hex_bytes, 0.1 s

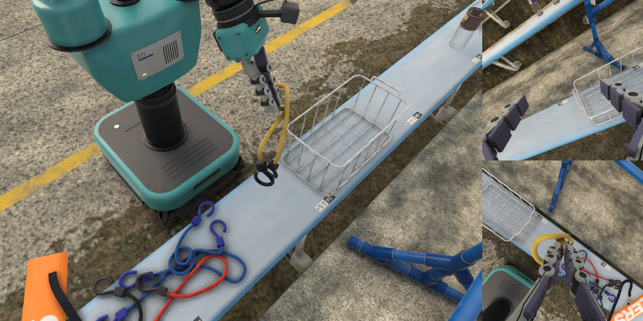R 60 430 452, 39 90 -19, -39 -3 -92, 7. L 361 446 900, 61 50 -62, -79 27 -55, 116. Camera 877, 1 81 59, 100 -1 0

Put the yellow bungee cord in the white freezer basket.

8906F97E280480E78BFEF800800800800800800000
